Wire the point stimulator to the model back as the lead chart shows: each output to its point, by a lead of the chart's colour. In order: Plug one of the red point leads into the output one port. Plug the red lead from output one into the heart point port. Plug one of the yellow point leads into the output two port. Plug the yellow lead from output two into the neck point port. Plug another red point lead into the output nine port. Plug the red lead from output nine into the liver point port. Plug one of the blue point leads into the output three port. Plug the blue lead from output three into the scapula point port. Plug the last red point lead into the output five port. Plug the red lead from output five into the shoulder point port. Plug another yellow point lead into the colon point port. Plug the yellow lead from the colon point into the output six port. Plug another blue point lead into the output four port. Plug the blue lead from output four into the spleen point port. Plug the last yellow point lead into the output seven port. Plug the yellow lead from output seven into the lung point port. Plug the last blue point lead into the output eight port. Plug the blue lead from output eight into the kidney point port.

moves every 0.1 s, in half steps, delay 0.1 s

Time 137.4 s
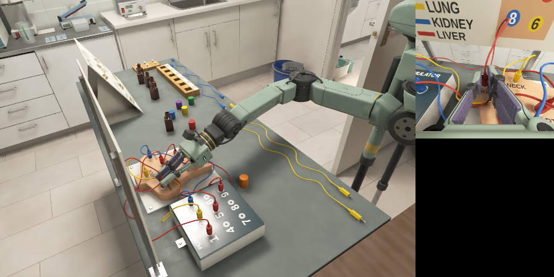C537 R460638386424533444440497580011e578618475

R498508501504500495500
R501502502498500501500
R501500502
R499500503498500501500
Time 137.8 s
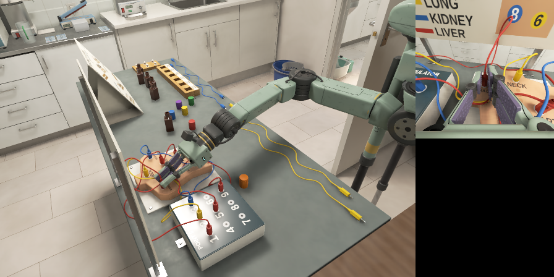C537 R460639386425535445440497580011e578616475

hold
hold
R498500501500502500510
R498500501500502500509
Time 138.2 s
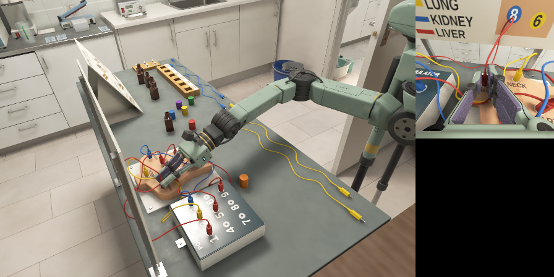C537 R460639386425535444440497580011e578617475

hold
hold
R504500503
R519492515
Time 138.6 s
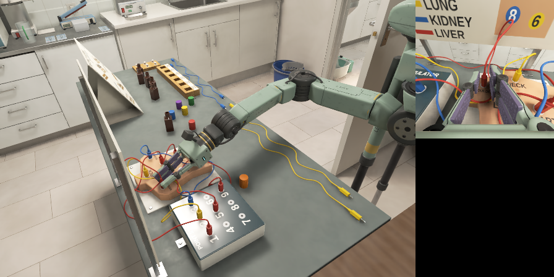C537 R460638386424534445440497580020e578617475

R539480531e536480533
R553464548503496496500e552450542
R560452561507490492500e559442543
R552448563513482486500e548474533
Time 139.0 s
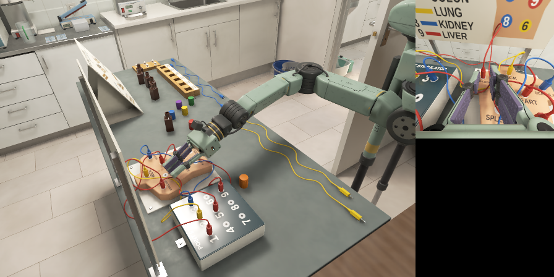C537 R468634394425536444439497579020e585613481

R541442560516474483500e523500517
R535442556518468479500
R529448555518468479500
R528454556519468481500
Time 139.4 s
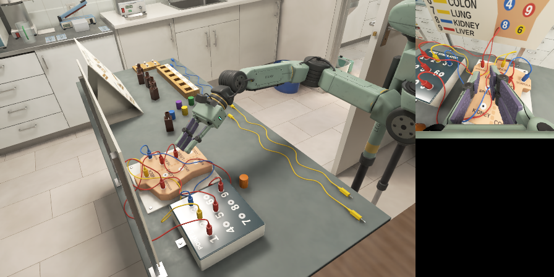C537 R477622406441552438426497567020e591609486

R529464557522470481500
R530476559523470483500
R528486560524470485500
R529496562525468487500
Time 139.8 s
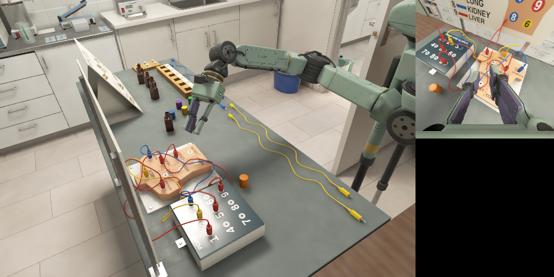C537 R483616419462567437414498550020e589604483

R528504560524468489500
R530512559524468489500
R529516557527470490500
R529518557527468492500
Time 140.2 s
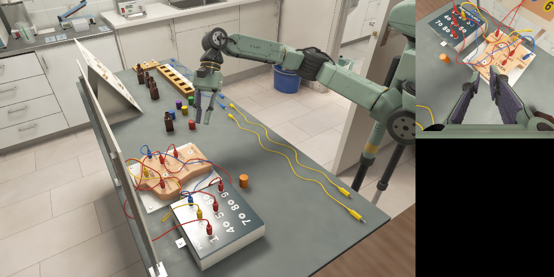C537 R489617431481580443405498530020e585599479

R529518557526468493500
R528520560527468495500
R530518561527468495500
R531520563526468497500
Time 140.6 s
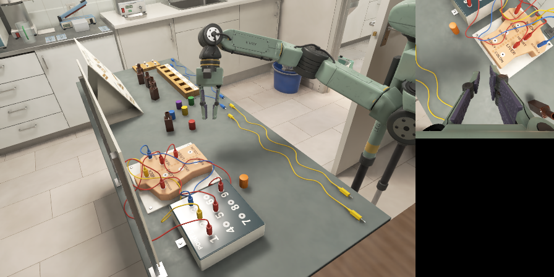C537 R495621443495590456400499508020e583595476

R531520563527468499500
R532520564526468502500
R535520565526468502500
R537522569524470503500
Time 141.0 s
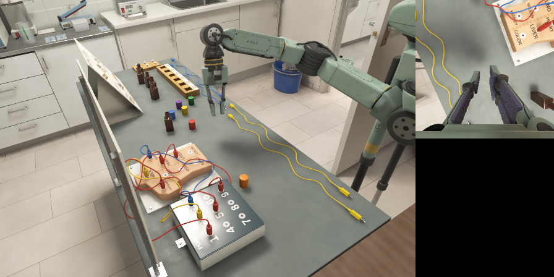C537 R502625456503596473401499485020e585593477

R537522573525468505500
R540524578523468506500
R541524580522468506500
R543520579520470507500
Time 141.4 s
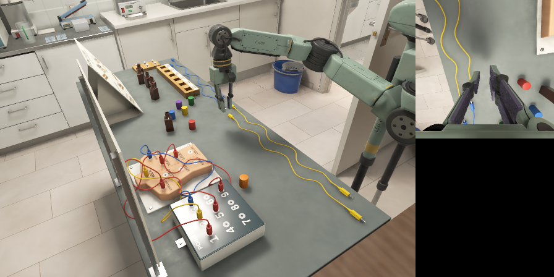C537 R510630472504599490407500463020e593592483

R539514568515476508500
R522508540509486504500
R508506519
R499506503
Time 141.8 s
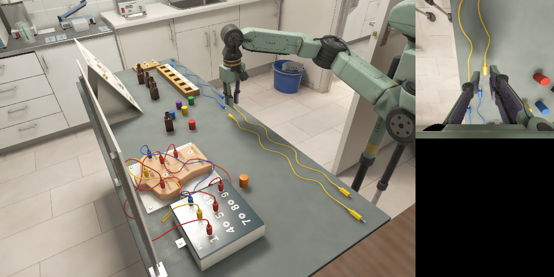C537 R516633483500600500413500450020e604593489

R498506501
hold
hold
hold
R501526497
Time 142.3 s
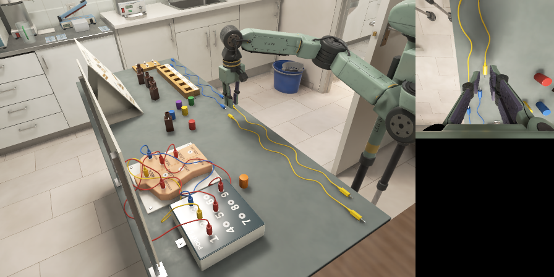C537 R516634484500600500413500450020e603593489

R501552497
R501566497
R499560498
R500550500
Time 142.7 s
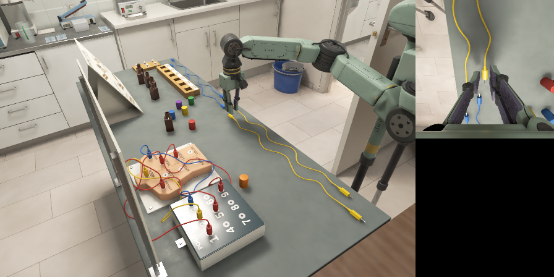C537 R516642483501600500413500450020e604597491

R500536500
R500518500
R500508500
hold
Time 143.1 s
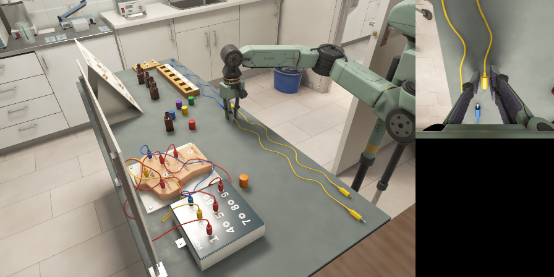C537 R516650483500600500413500450020e605601492

hold
R500502500500500500491
hold
hold
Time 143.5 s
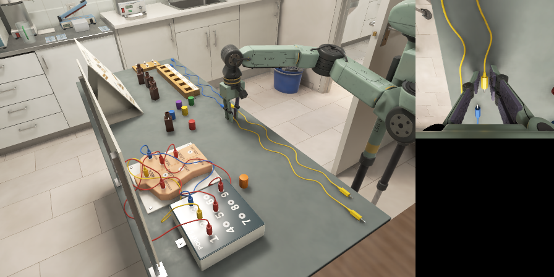C537 R516650483500600500413500450018e605601492

hold
R501486497500502500500
R503456489498506501500
R506424477497516499500
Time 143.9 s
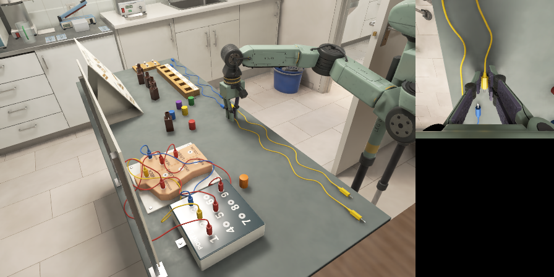C537 R516648483500600500413500451013e605601492

R508404464495528498500
R500400454491534496500
R490404451488536495500
R466418450486538496500
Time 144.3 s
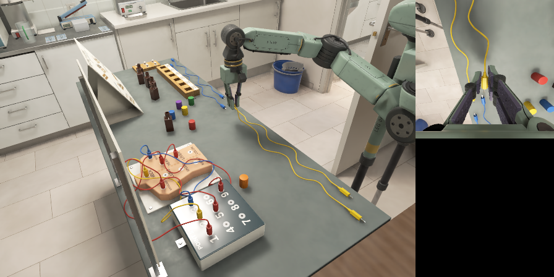C537 R517629475501600495405499469013e604592489

R442438452485538497500
R424460459483536498500
R416478466481536499500
R411486470480536501500
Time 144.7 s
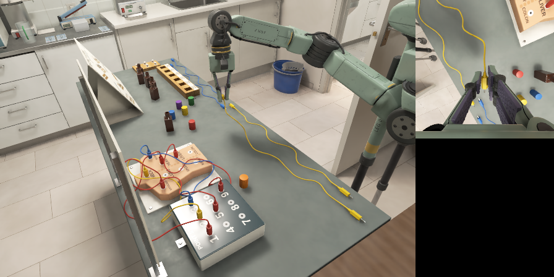C537 R504617466500599483400500496013e591587479

R414494476479534502500
R417496481480534504500
R420496482479532507500
R426496481480532509500
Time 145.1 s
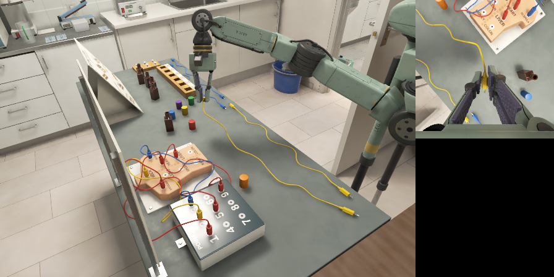C537 R487615461494595469402500520013e576588465

R434496479480530509500
R439496476480528509500
R448498471481526510500
R457498466482524512500
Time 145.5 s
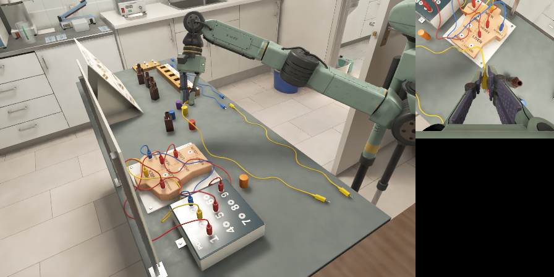C537 R474614456481588457408500540013e565589450

R468496465480526513500
R475492454477526517500
R488494448477528517500
R500494445476528520500e574534594
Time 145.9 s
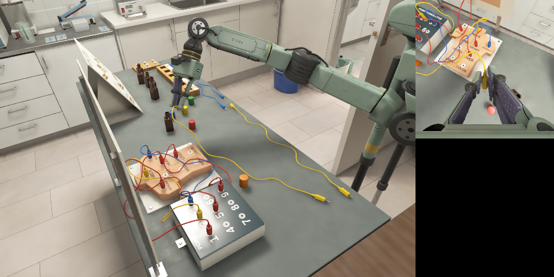C537 R468613447465579450417499556013e572594463

R509496445475528520500e575534585
R517500443476526522500
R522506443477526524500
R523512442478526526500
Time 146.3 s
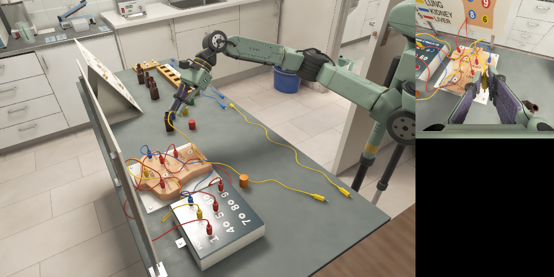C537 R469612435444565448430498572013e586600480

R523528446478524526500
R522542452480524527500
R519558465482522526500
R518570474484520525500
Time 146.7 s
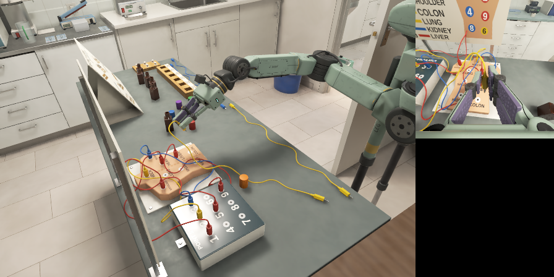C537 R473619425425545452445498584013e599606490

R516570487489512517500
R512556493
R506536499
R500518500500500500500
